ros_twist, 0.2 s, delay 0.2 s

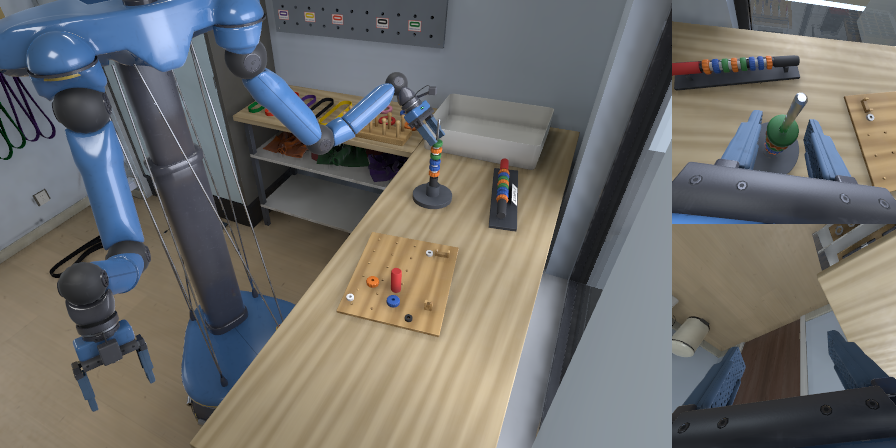R 549 -417 241, 35 -15 -93, 3 99 -15, 94. L 339 732 250, 69 17 -71, 24 -97 0, 48. Base. Camera 1205 -366 1003, -62 47 -63, 64 77 -6

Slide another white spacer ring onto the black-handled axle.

right_twist: {linear: {x: 0.000, y: 0.000, z: 0.000}, angular: {x: 0.00, y: 0.00, z: 0.00}}
right_gripper: {position: 0.094}
left_twist: {linear: {x: -0.035, y: -0.180, z: 0.057}, angular: {x: 0.01, y: 0.00, z: -0.11}}
left_gripper: {position: 0.031}
cmd_vel: {linear: {x: 0.000, y: 0.000}, angular: {z: 0.00}}
